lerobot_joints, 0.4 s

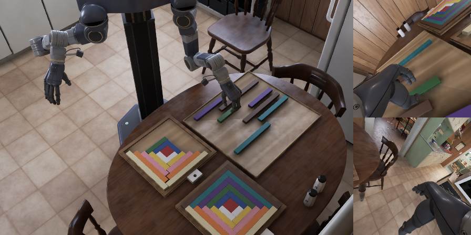R joints 99 75 -55 129 70 -102 43, 332 -400 264, 0 0 -100, 88 -48 0, 96, tips 15 -12 123, 21 106 124, 4 106 125, -13 107 122, -28 104 102. L joints 68 10 -52 117 -2 -88 16, 423 343 61, 0 0 -100, -86 -52 0, 32, tips 15 -23 124, 24 -70 126, 6 -70 125, -10 -40 66, -21 -39 59. Torso joints 514. Base. Camera 1575 -97 1434, -64 10 -76, 21 98 -5
{"right_j1.pos": 99.5, "right_j2.pos": 75.3, "right_j3.pos": -55.3, "right_j4.pos": 128.5, "right_j5.pos": 69.6, "right_j6.pos": -101.6, "right_j7.pos": 43.4, "right_grip.pos": 100, "right_thumb_x.pos": 14.9, "right_thumb_y.pos": -12.0, "right_thumb_z.pos": 123.1, "right_index_x.pos": 21.1, "right_index_y.pos": 105.6, "right_index_z.pos": 124.2, "right_middle_x.pos": 3.9, "right_middle_y.pos": 106.3, "right_middle_z.pos": 125.3, "right_ring_x.pos": -12.5, "right_ring_y.pos": 106.7, "right_ring_z.pos": 121.6, "right_little_x.pos": -28.1, "right_little_y.pos": 104.4, "right_little_z.pos": 102.2, "left_j1.pos": 68.0, "left_j2.pos": 9.9, "left_j3.pos": -51.7, "left_j4.pos": 117.5, "left_j5.pos": -2.2, "left_j6.pos": -87.7, "left_j7.pos": 16.4, "left_grip.pos": 34, "left_thumb_x.pos": 15.3, "left_thumb_y.pos": -23.2, "left_thumb_z.pos": 124.3, "left_index_x.pos": 23.9, "left_index_y.pos": -70.3, "left_index_z.pos": 125.6, "left_middle_x.pos": 6.4, "left_middle_y.pos": -70.4, "left_middle_z.pos": 125.0, "left_ring_x.pos": -10.0, "left_ring_y.pos": -40.4, "left_ring_z.pos": 65.7, "left_little_x.pos": -21.5, "left_little_y.pos": -38.8, "left_little_z.pos": 59.5, "t1.pos": 514.5, "forward.pos": 0.0, "left.pos": 0.0, "turn_left.pos": 0.0}

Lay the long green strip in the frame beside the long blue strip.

{"right_j1.pos": 99.5, "right_j2.pos": 75.3, "right_j3.pos": -55.3, "right_j4.pos": 128.5, "right_j5.pos": 69.6, "right_j6.pos": -101.6, "right_j7.pos": 43.4, "right_grip.pos": 100, "right_thumb_x.pos": 14.9, "right_thumb_y.pos": -12.0, "right_thumb_z.pos": 123.1, "right_index_x.pos": 21.1, "right_index_y.pos": 105.6, "right_index_z.pos": 124.3, "right_middle_x.pos": 3.9, "right_middle_y.pos": 106.3, "right_middle_z.pos": 125.3, "right_ring_x.pos": -12.6, "right_ring_y.pos": 106.7, "right_ring_z.pos": 121.6, "right_little_x.pos": -28.1, "right_little_y.pos": 104.3, "right_little_z.pos": 102.2, "left_j1.pos": 68.4, "left_j2.pos": 9.3, "left_j3.pos": -51.6, "left_j4.pos": 117.2, "left_j5.pos": -2.6, "left_j6.pos": -86.9, "left_j7.pos": 15.8, "left_grip.pos": 33, "left_thumb_x.pos": 15.4, "left_thumb_y.pos": -23.1, "left_thumb_z.pos": 124.3, "left_index_x.pos": 23.9, "left_index_y.pos": -70.4, "left_index_z.pos": 125.5, "left_middle_x.pos": 6.4, "left_middle_y.pos": -70.5, "left_middle_z.pos": 125.0, "left_ring_x.pos": -10.1, "left_ring_y.pos": -40.4, "left_ring_z.pos": 65.3, "left_little_x.pos": -20.7, "left_little_y.pos": -39.0, "left_little_z.pos": 59.0, "t1.pos": 514.5, "forward.pos": 0.0, "left.pos": -0.1, "turn_left.pos": 0.0}
